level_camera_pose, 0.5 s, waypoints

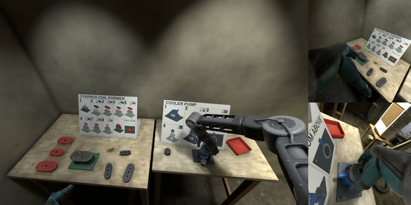R 310 713 460, 0 100 1, 83 1 -56, 69, tips 15 5 124, 24 89 125, 6 89 125, -10 40 66. L -215 469 127, 29 78 55, 86 4 -51, 96, tips 15 12 123, 21 -106 124, 4 -106 125, -13 -107 122. Base. Camera 798, 0 62 79, 100 0 0
R577678365500600501583501444069t500500500i500500500m500500500r500500500 L446617282529578555586504449096t500500500i500500500m500500500r500500500 B500500500

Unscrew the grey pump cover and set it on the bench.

R577678365501600501496501400069m500501500 L446617282530578555586504449096
